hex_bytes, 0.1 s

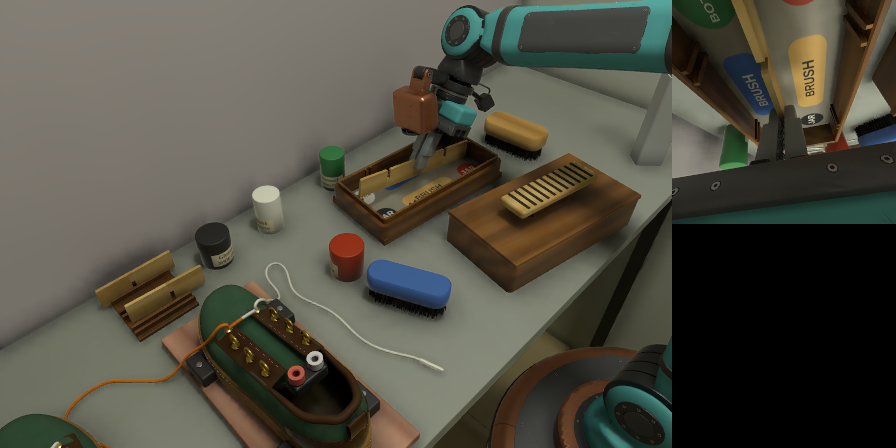R 121 564 785, -39 88 -27, 58 1 -81, 4. Camera 629, -3 67 74, 100 4 0

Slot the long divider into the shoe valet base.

7EE8017E0802831800FFA
